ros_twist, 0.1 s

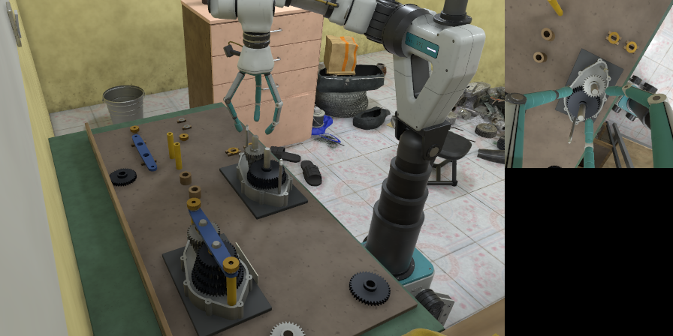R 509 -51 1036, 0 1 -100, -100 0 0, 65, tips 0 -38 199, 34 19 199, -34 20 200. Base. Camera 876 811 1563, -32 -75 -57, -93 38 1

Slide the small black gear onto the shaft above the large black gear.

twist: {linear: {x: 0.005, y: 0.007, z: -0.002}, angular: {x: 0.00, y: 0.00, z: 0.00}}
gripper: {position: 0.065}
thumb: {thumb_x: 0.000, thumb_y: 0.000, thumb_z: 0.000}
index: {index_x: 0.000, index_y: 0.000, index_z: 0.000}
middle: {middle_x: 0.000, middle_y: 0.000, middle_z: 0.000}
cmd_vel: {linear: {x: 0.096, y: 0.184}, angular: {z: 0.22}}
